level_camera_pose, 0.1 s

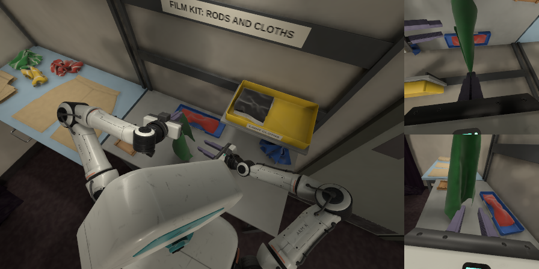R -1 827 404, -68 42 60, 67 0 74, 39. L -101 614 442, 26 59 77, -95 0 33, 2. Base. Camera 973, -1 87 49, 100 1 0
R500707351432542560567500574039 L475653361526559577405500533002 B500500500

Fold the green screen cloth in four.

R499707352 L475653361526559577405500533000
